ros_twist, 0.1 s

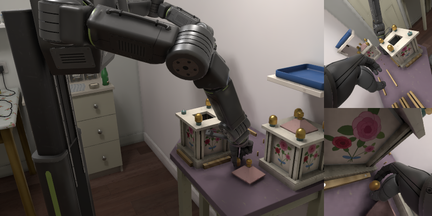R 522 -42 17, 0 0 -100, 43 90 0, 35, tips 12 16 104, 20 63 105, 6 63 105, -8 34 55, -18 33 50. L 468 231 221, 0 0 -100, -42 91 0, 25, tips 12 -20 104, 20 -58 105, 5 -58 105, -8 -33 55, -18 -33 50. Base. Camera 352 -877 555, -8 92 -37, 100 6 -6

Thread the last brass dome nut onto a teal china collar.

right_twist: {linear: {x: -0.002, y: -0.002, z: -0.003}, angular: {x: 0.00, y: 0.00, z: 0.00}}
right_gripper: {position: 0.035}
right_thumb: {thumb_x: 0.000, thumb_y: 0.000, thumb_z: 0.000}
right_index: {index_x: 0.000, index_y: 0.000, index_z: 0.000}
right_middle: {middle_x: 0.000, middle_y: 0.000, middle_z: 0.000}
right_ring: {ring_x: 0.000, ring_y: 0.000, ring_z: 0.000}
right_little: {little_x: 0.000, little_y: 0.000, little_z: 0.000}
left_twist: {linear: {x: 0.000, y: 0.000, z: 0.000}, angular: {x: 0.00, y: 0.00, z: 0.00}}
left_gripper: {position: 0.025}
left_thumb: {thumb_x: 0.000, thumb_y: 0.000, thumb_z: 0.000}
left_index: {index_x: 0.000, index_y: 0.000, index_z: 0.000}
left_middle: {middle_x: 0.000, middle_y: 0.000, middle_z: 0.000}
left_ring: {ring_x: 0.000, ring_y: 0.000, ring_z: 0.000}
left_little: {little_x: 0.000, little_y: 0.000, little_z: 0.000}
cmd_vel: {linear: {x: 0.000, y: 0.000}, angular: {z: 0.00}}
